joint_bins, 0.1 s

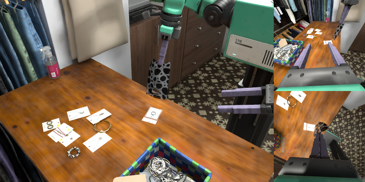R joints -10 103 28 123 -78 95 104, 338 -258 190, 13 -9 -99, -91 -42 -9, 2. L joints 8 -2 1 143 63 -100 152, 414 24 204, 32 -89 -34, -94 -34 0, 61. Torso joints 812. Camera 916 193 602, -56 -57 -60, -70 72 -2

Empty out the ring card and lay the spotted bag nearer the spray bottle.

128 128 128 128 128 128 128 0 128 128 128 128 128 128 128 195 128
